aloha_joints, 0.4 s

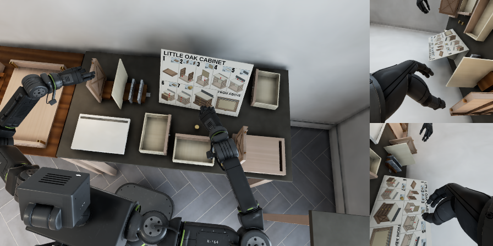R joints 78 85 -70 123 -94 28 147, 522 -267 1187, 71 0 -71, 35 87 35, 21, tips 13 22 105, 19 56 105, 5 56 105, -9 34 56, -18 33 50. L joints 29 66 -11 117 82 -52 -47, 537 282 1162, 68 3 -73, -32 91 -26, 64, tips 13 0 105, 20 -75 106, 5 -78 105, -9 -33 56, -18 -33 50. Torso joints 788. Base. Camera 152 -279 2087, 32 9 -94, 30 -95 1
[0.499, 1.148, -0.183, 2.050, 1.423, -0.911, -0.819, 0.79, 0.013, 0.000, 0.105, 0.020, -0.075, 0.106, 0.005, -0.078, 0.105, -0.009, -0.033, 0.056, -0.018, -0.033, 0.050, 1.366, 1.485, -1.224, 2.146, -1.641, 0.494, 2.570, 0.27, 0.013, 0.022, 0.105, 0.019, 0.056, 0.105, 0.005, 0.056, 0.105, -0.009, 0.034, 0.056, -0.018, 0.033, 0.050, 0.788, 0.000, 0.000, 0.000]

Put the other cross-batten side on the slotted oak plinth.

[0.686, 1.036, -0.386, 1.782, 1.431, -1.088, -1.184, 0.37, 0.013, -0.019, 0.105, 0.020, -0.061, 0.106, 0.005, -0.060, 0.105, -0.008, -0.034, 0.056, -0.017, -0.033, 0.051, 1.366, 1.487, -1.224, 2.149, -1.642, 0.494, 2.571, 0.26, 0.013, 0.022, 0.105, 0.019, 0.057, 0.105, 0.005, 0.056, 0.105, -0.009, 0.034, 0.056, -0.018, 0.033, 0.050, 0.788, 0.000, 0.000, 0.000]
